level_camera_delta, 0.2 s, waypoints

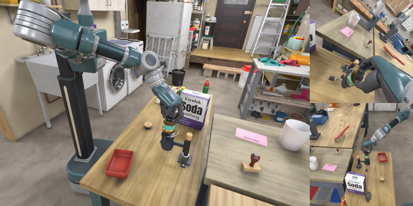R 76 363 546, 1 100 1, 86 0 -51, 26, tips 16 26 124, 25 66 125, 7 67 125, -9 41 57, -22 41 51. Camera 558, 2 49 87, 100 -5 0

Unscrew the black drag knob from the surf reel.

R501496500499501499503t500500500i500503500m500503500r500500500l500500500
